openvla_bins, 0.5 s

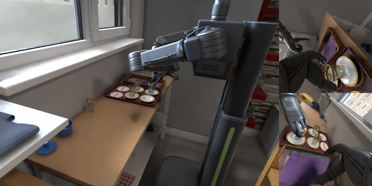R 79 -203 1285, -5 90 43, -82 21 -54, 70, tips 13 -2 105, 20 80 106, 6 81 105, -8 34 55, -18 33 50. L 96 -71 1141, -62 71 34, 0 44 -90, 67, tips 12 1 104, 20 -79 105, 5 -79 105, -8 -34 55, -18 -33 50. Base. Camera 514, 5 -90 -43

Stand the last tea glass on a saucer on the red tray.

128 128 128 128 128 128 220 128 128 128 128 128 128 128 128 128 128 128 128 128 128 128 119 118 100 127 129 127 215 128 128 128 128 128 128 128 129 128 128 128 128 128 128 128 128 128 128
